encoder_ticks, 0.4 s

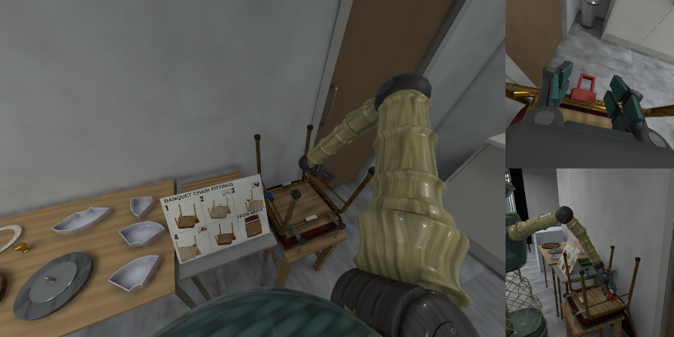R joints 124 48 -1 96 65 64 149, 613 -788 821, -8 -79 -61, -99 10 -1, 66. Torso joints 662. Camera 127 -39 1520, 68 -33 -65, -44 -90 0
3457,2599,2037,3142,2793,2777,3741,66,662

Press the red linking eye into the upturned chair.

3575,2591,1999,3230,2816,2827,3724,103,662
